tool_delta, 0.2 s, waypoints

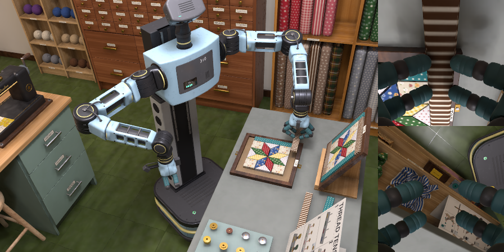R -188 1164 1036, 0 100 0, -28 0 96, 30, tips 19 -23 109, 19 23 109, -19 23 109, -19 -23 109. L 369 1199 1289, 0 100 1, 93 0 -36, 16, tips 19 16 109, 19 -16 109, -19 -16 109, -19 16 109. Base. Camera 1250, -6 64 76, 100 10 0

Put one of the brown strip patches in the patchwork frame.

R500500500500500500501t500500500i500500500m500500500r500499500 L437497499499499501485t500494496i500510493m500509495r500491494 B500500500
